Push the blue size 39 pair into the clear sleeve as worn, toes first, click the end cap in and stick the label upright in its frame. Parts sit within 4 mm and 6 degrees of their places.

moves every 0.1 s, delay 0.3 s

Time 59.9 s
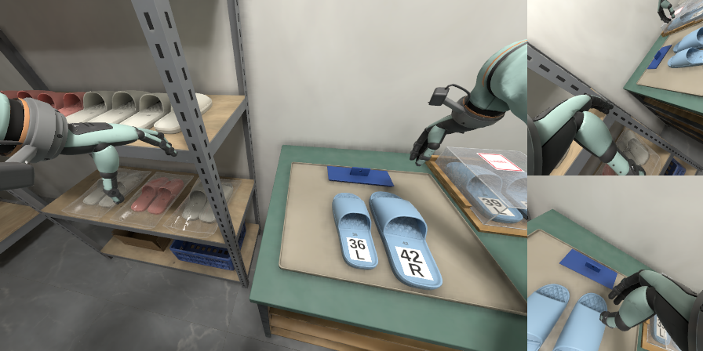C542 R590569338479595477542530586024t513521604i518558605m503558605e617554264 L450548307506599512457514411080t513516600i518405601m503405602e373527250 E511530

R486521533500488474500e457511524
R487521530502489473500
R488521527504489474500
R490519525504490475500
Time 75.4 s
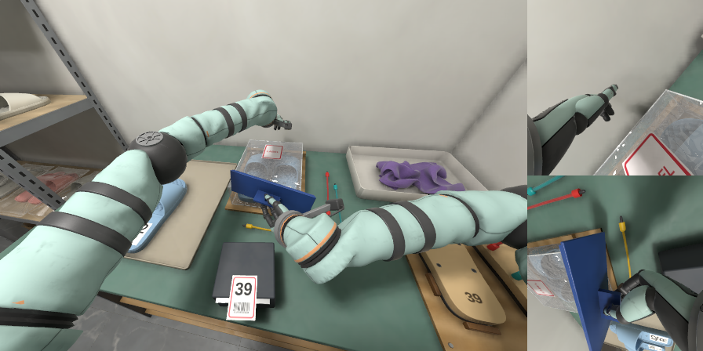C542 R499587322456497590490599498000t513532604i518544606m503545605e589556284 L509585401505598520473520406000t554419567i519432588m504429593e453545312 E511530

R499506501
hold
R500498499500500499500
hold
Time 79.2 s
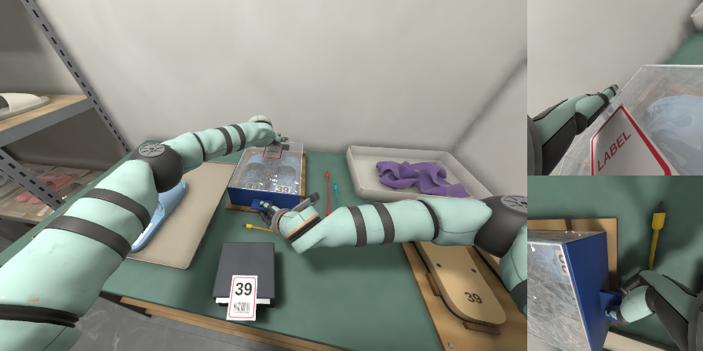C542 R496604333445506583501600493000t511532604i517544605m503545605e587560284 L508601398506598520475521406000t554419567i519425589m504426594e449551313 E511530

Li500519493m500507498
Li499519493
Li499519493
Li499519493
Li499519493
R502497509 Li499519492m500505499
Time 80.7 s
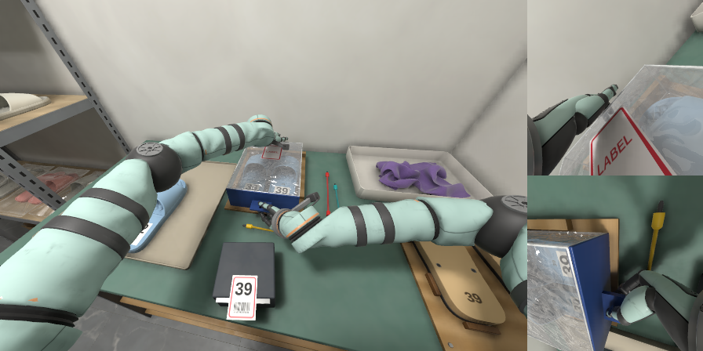C542 R496604333444506583500600492000t508533603i517544605m503545605e587560284 L508600398505598520475520405000t554419567i519429588m504429594e449550313 E511530

Li499524489
hold
Li498524489
R503497511 L501501497
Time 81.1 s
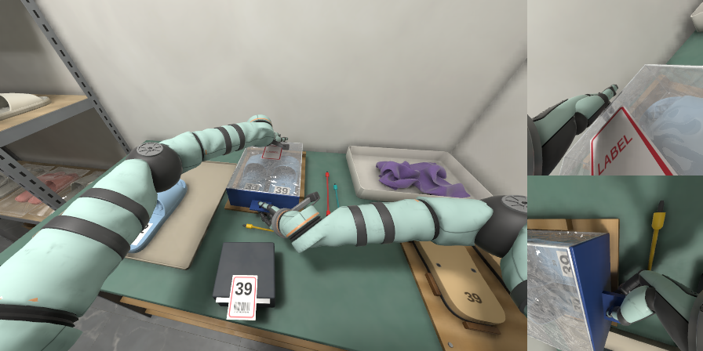C542 R496604333444506583500600492000t508533603i517544605m503545605e587560284 L508600398505598519475520405000t554419567i521428589m504429593e449550313 E511530

R502497507 L502501504
R501497502 L503500509
R500498498 L503498512m501500500
R500498497501501500500t504520492i499486494m500493497 L502494509i500513493m500497501
Rt499500500i499500500m500499500 L501488502i500506497m500496501
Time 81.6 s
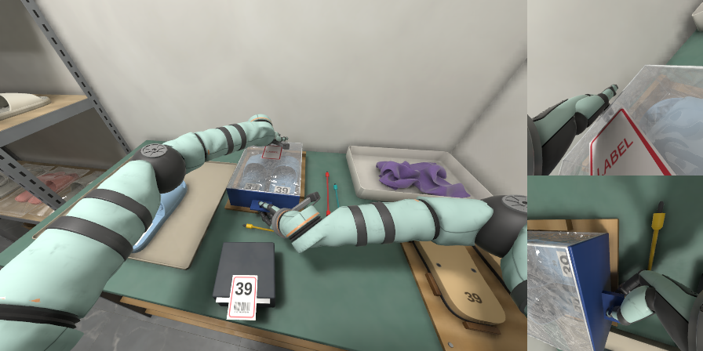C542 R496604333445506583500600493000t508533603i517544606m503545605e587560284 L508601399505598519475520405000t554419567i519434587m504432593e451551313 E511530

R499497498t499499500i499501500m500501500 L500483497i500500501
Rt499499499i498501499m500501499 L499481496i501498500
R499498498498500498500t499499499i499501499m500502499 L498479495i501491505
R500497498494500496500t499498499i499502499m500502499 L498476492i501486507
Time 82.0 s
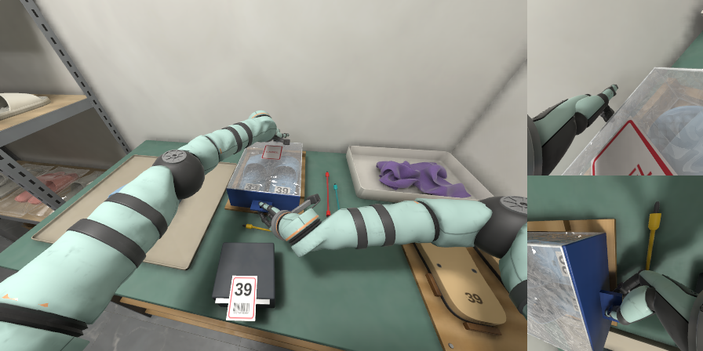C542 R496604332445506584500600493001t509532604i519545606m503546606e587560284 L509599404506598520474520406000t554419567i518450580m504431593e459553311 E511530

R500496497491500494500t501492500i500509499m500508499 L498473490i500487506
R499496497490500494500t503493501i500510499m500507500 L497472489i500491503
R499496497493500495500i501507500m500504501 L498478491
Rt503499501i501502501 L499489495
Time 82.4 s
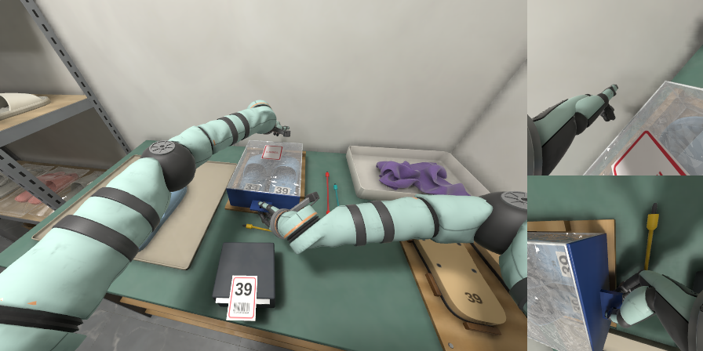C542 R496604332446511583503599489006t508530603i517548606m503549605e586557285 L509591403506598521474521406000t554419567i519442585m504429593e455548312 E511530

Ri501499500
R501499500499500500500i500498500
hold
hold
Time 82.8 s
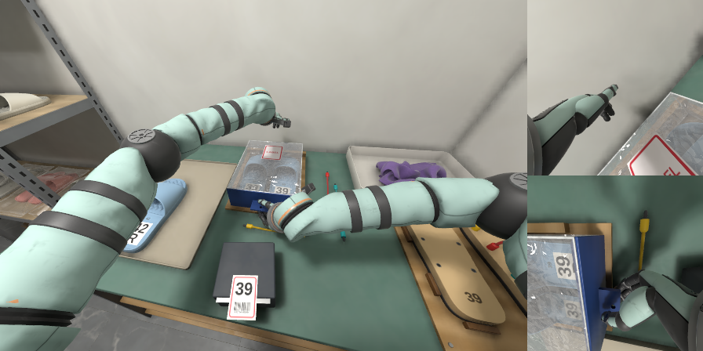C542 R496603331447522582510597480020t511523604i517557605m503555605e583551287 L508582400506598521474521406000t554419567i519433588m504429593e451543313 E511530

Lt502502501i500499502
Lt509518512i499495510m500498503
Lt506544527i499487515m500494505
Lt483567535i498485513m499486510
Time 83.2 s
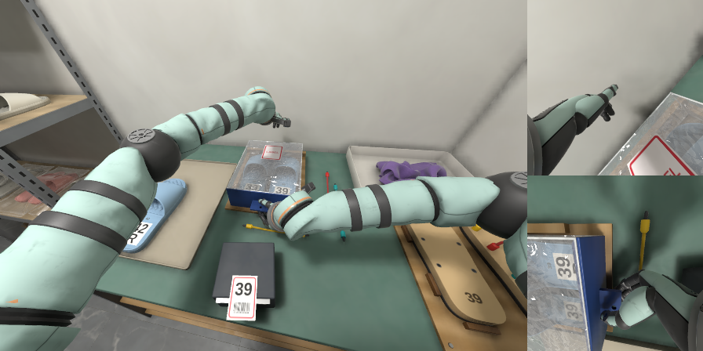C542 R496603331447523581510597479018t512524605i518555605m503555606e583550286 L508582400506598520474521406000t554419567i520433588m504429593e451543312 E511530

Lt452572525i499488506m499485509
Lm499491505
Lt471528499i500496499m500495501
Lt488511497i500498499
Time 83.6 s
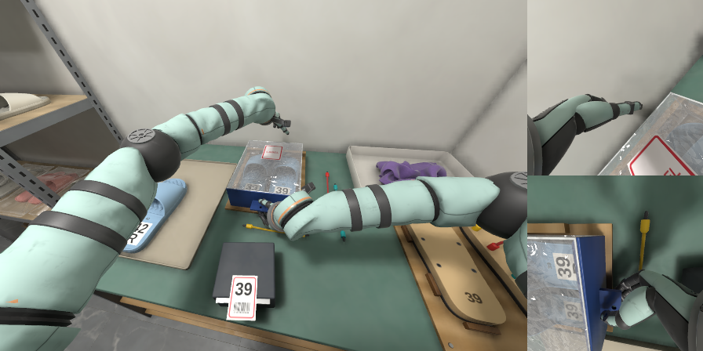C542 R496603331447523581510597479018t512524605i518555605m503555606e583550286 L508582400506598520474521406041t554471599i518416605m504418602e451543312 E511530

Lm500498500
hold
hold
Lt500501500
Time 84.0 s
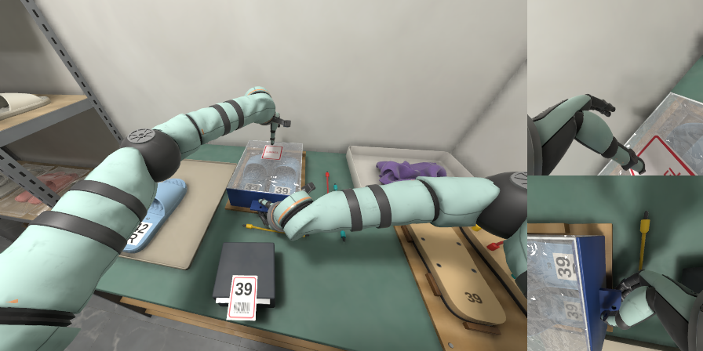C542 R496603331447523581510597479018t512524605i518555605m503555606e583550286 L508582400506598520474521406080t514509604i518412604m503411605e451543312 E511530

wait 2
R500498497
R505497492 L500497498
R510495486 L500495498
R513491481 L500495497
R514486479 L500496497
R512477481
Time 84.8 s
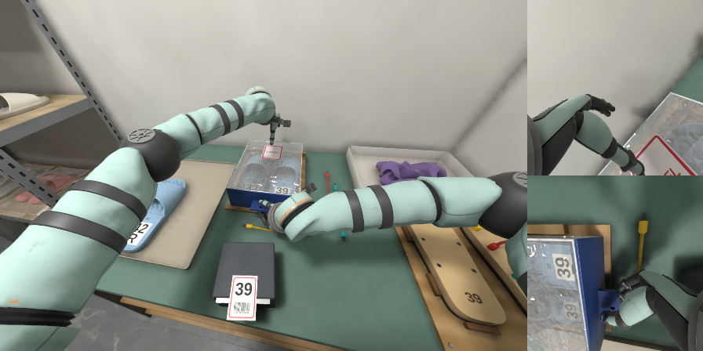C542 R497603330447523581510597479018t512524605i518555605m503555606e584550286 L508582400506598520474521406080t513511603i518411604m503410605e451543312 E511530

R510469484
R507466488
R505466492
R502473495
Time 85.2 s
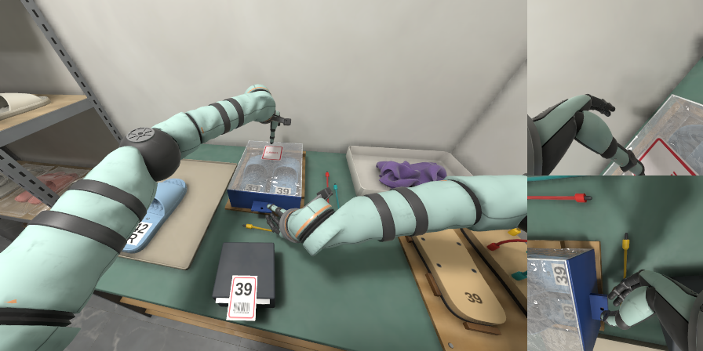C542 R503597322447523581510597479019t512524605i518556605m503555606e590545283 L508581400506598520474521406080t513511603i518411604m503410605e451543312 E511530

R500482497
R500490499
hold
hold
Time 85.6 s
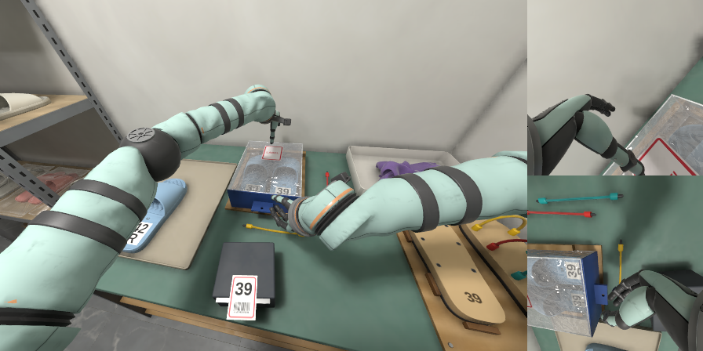C542 R505584318447523581510597479018t512524605i517555605m503555606e593534280 L508581400506598520474521406080t513511603i518411604m503410605e451543313 E511530

hold
B498502500
B490509500
B480518501
